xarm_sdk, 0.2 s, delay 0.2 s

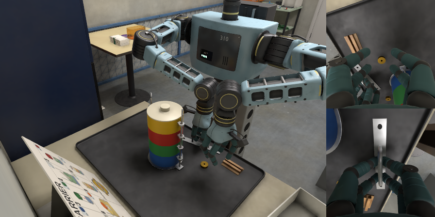R 311 112 38, 0 0 -100, -96 -28 0, 0, tips 18 -7 131, 19 6 131, -19 6 131, -19 -6 131. L 400 246 105, 0 0 -100, 96 -26 0, 36, tips 18 26 131, 19 -26 131, -19 -26 132, -19 26 131. Base. Camera 891 513 629, -57 -61 -55, -73 69 0
right.set_servo_cartesian([311.1, 112.4, 37.8, 179.8, 0.1, -73.9])
right.set_gripper_position(0)
right.move_thumb(18.4, -6.9, 130.7)
right.move_index(18.6, 5.7, 130.5)
right.move_middle(-18.6, 6.1, 131.4)
right.move_ring(-18.6, -6.3, 131.2)
left.set_servo_cartesian([400.0, 245.5, 105.3, -180.0, -0.2, 74.8])
left.set_gripper_position(275)
left.move_thumb(18.4, 26.1, 131.2)
left.move_index(18.6, -26.2, 131.1)
left.move_middle(-18.6, -26.3, 131.6)
left.move_ring(-18.6, 26.2, 131.1)
base.move(0.0, 0.0, 0.0)

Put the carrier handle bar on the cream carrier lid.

right.set_servo_cartesian([311.6, 111.8, 91.9, 179.8, 0.1, -75.5])
right.move_thumb(18.4, 2.5, 126.6)
right.move_index(18.6, -8.7, 123.5)
right.move_middle(-18.6, -9.4, 123.2)
right.move_ring(-18.6, 8.9, 123.1)
left.set_gripper_position(278)
left.move_thumb(18.4, 26.5, 131.1)
left.move_index(18.6, -26.2, 131.0)
left.move_ring(-18.6, 26.3, 131.0)
base.move(-0.1, 0.0, 0.0)
